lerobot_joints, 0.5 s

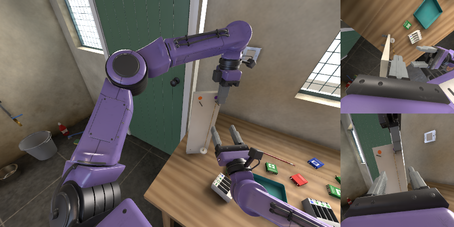R joints 88 21 78 113 -46 58 98, 499 157 308, 66 73 17, 74 -67 0, 60. L joints 135 26 51 63 -2 -121 -155, 569 217 380, -7 -8 -99, -66 -74 10, 0. Torso joints 743. Base. Camera 112 59 670, 56 53 -63, 69 -73 0
{"right_j1.pos": 87.8, "right_j2.pos": 21.2, "right_j3.pos": 77.7, "right_j4.pos": 113.5, "right_j5.pos": -46.3, "right_j6.pos": 58.1, "right_j7.pos": 98.3, "right_grip.pos": 64, "left_j1.pos": 134.6, "left_j2.pos": 26.3, "left_j3.pos": 51.3, "left_j4.pos": 63.4, "left_j5.pos": -2.1, "left_j6.pos": -120.5, "left_j7.pos": -154.5, "left_grip.pos": 0, "t1.pos": 742.6, "forward.pos": 0.0, "left.pos": 0.0, "turn_left.pos": 0.0}

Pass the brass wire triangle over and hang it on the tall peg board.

{"right_j1.pos": 87.8, "right_j2.pos": 21.8, "right_j3.pos": 77.6, "right_j4.pos": 113.9, "right_j5.pos": -46.5, "right_j6.pos": 58.0, "right_j7.pos": 98.4, "right_grip.pos": 64, "left_j1.pos": 135.3, "left_j2.pos": 25.8, "left_j3.pos": 51.2, "left_j4.pos": 62.9, "left_j5.pos": -0.8, "left_j6.pos": -121.7, "left_j7.pos": -153.7, "left_grip.pos": 16, "t1.pos": 742.7, "forward.pos": 0.0, "left.pos": 0.0, "turn_left.pos": 0.0}
